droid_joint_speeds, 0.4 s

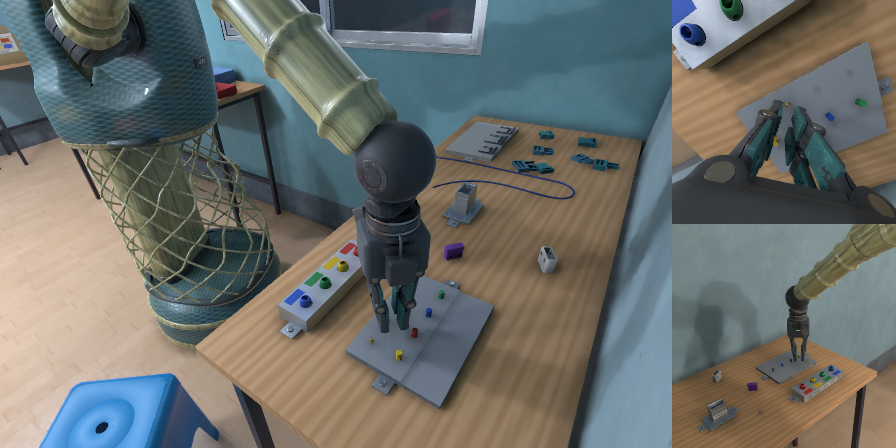R joints 118 29 -9 64 -7 -51 42, 842 -650 56, 0 0 -100, 92 39 0, 15. Torso joints 589. Camera 888 -1018 465, -25 78 -57, 96 25 -7

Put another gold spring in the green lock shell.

[-0.05, 0.01, 0.02, -0.04, 0.02, 0.00, 0.00, 0.87, 0.000]
